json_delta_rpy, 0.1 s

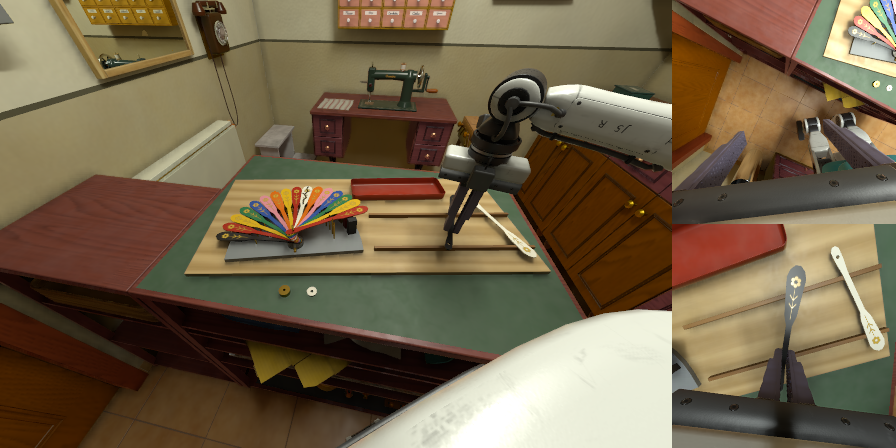R 375 -417 72, 0 1 -100, -75 -66 -1, 8. L 382 308 291, 0 0 -100, 0 -100 0, 128. Base. Head -24 44. Camera 145 -33 430, 66 -29 -69, -41 -91 0

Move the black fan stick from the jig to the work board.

{"right": {"position": {"x": -6.6, "y": -13.8, "z": -7.6}, "rotation": {"roll": 0.0, "pitch": 0.0, "yaw": 2.6}, "grip": 0.00}}
